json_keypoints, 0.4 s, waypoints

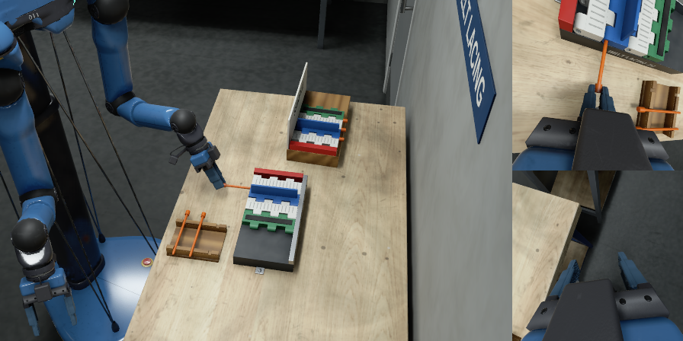R 376 -512 965, 35 -35 -87, -71 -71 0, 73. L 461 124 898, 54 -8 -84, 26 -93 26, 12. Base. Camera 1130 -978 2150, -32 66 -68, 90 44 -1
{"right": {"points": [333.6, -469.9, 1068.7, 409.1, -479.2, 964.8, 343.3, -545.2, 964.8]}, "left": {"points": [396.4, 133.5, 998.2, 465.4, 109.4, 901.8, 457.1, 138.7, 893.6]}, "base": [0.0, 0.0, 0.000]}

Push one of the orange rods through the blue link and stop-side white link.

{"right": {"points": [333.7, -469.8, 1068.7, 409.2, -479.1, 964.8, 343.3, -545.1, 964.7]}, "left": {"points": [445.7, 146.5, 998.5, 513.4, 128.0, 900.7, 508.1, 146.7, 895.5]}, "base": [0.1, 0.2, 0.000]}
